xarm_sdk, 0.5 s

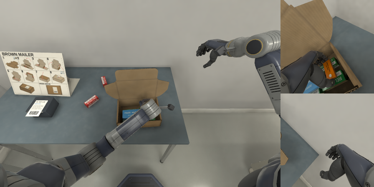R 606 -300 353, 30 8 -95, 92 24 31, 54, tips 15 12 124, 21 81 125, 4 81 125, -13 82 122, -27 84 109. L 498 -51 54, 0 0 -100, -100 -7 0, 65, tips 15 -8 124, 21 -88 125, 4 -88 125, -12 -82 122, -27 -84 109. Base. Head 0 50. Camera 111 -2 691, 64 0 -77, 0 -100 0
right.set_servo_cartesian([606.1, -299.6, 353.0, 162.0, -0.2, 104.8])
right.set_gripper_position(480)
right.move_thumb(14.9, 12.1, 124.4)
right.move_index(20.9, 81.3, 125.4)
right.move_middle(3.6, 81.3, 125.1)
right.move_ring(-12.5, 82.0, 121.9)
right.move_little(-27.2, 83.6, 108.9)
left.set_servo_cartesian([498.3, -51.1, 54.1, -180.0, 0.1, -85.8])
left.set_gripper_position(577)
left.move_thumb(14.6, -7.9, 124.3)
left.move_index(20.8, -87.8, 125.5)
left.move_middle(4.1, -88.4, 125.4)
left.move_ring(-12.3, -82.4, 121.7)
left.move_little(-27.1, -83.9, 108.7)
base.move(0.0, 0.0, 0.0)
head.move(0.1, 50.0)

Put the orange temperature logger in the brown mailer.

right.set_servo_cartesian([606.2, -299.9, 352.7, 162.0, -0.2, 104.8])
right.set_gripper_position(483)
right.move_thumb(14.9, 12.0, 124.4)
right.move_index(20.8, 81.8, 125.4)
right.move_ring(-12.5, 82.2, 121.9)
right.move_little(-27.1, 83.7, 108.9)
left.set_servo_cartesian([498.0, -50.8, 51.3, -179.9, 0.1, -85.8])
left.set_gripper_position(686)
left.move_thumb(14.5, -0.5, 124.3)
left.move_index(21.0, -94.3, 125.5)
left.move_middle(4.0, -94.3, 125.5)
left.move_ring(-12.3, -91.2, 121.8)
left.move_little(-26.7, -91.6, 107.7)
base.move(0.1, 0.1, 0.0)
